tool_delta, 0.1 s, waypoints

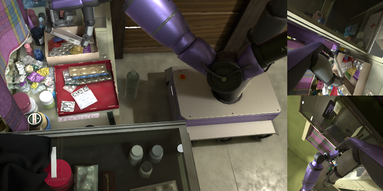R 39 709 1040, 11 7 -99, -98 -13 -12, 168, tips 26 -18 216, 37 182 218, 7 183 219, -22 184 213, -49 181 180. L -206 920 772, -21 92 -34, 94 10 -31, 84, tips 25 -7 218, 26 -157 220, 11 -79 110, -18 -75 98, -39 -73 88. Camera 1893, 9 87 49, 99 -10 0

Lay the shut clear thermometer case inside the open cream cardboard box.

R499500500 L512500517500500499484t501491500i500509500m500500500r499499500l501500500
